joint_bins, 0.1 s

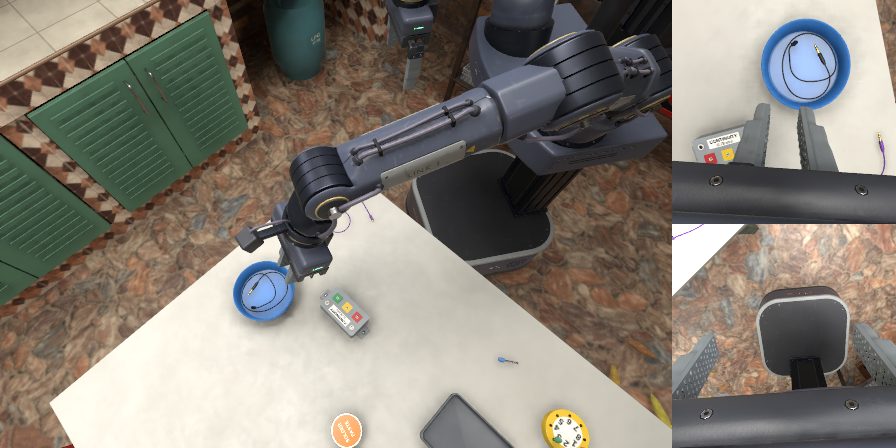R joints -49 42 -13 76 -7 76 41, 440 70 251, 0 0 -100, 0 -100 0, 110. L joints 14 54 4 41 -25 61 6, 708 398 154, 33 8 -94, 25 -97 0, 22. Torso joints 503. Camera 653 629 751, -6 -45 -89, -98 18 -3

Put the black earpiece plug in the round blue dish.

128 128 128 128 128 128 128 255 128 124 128 131 128 133 128 51 128
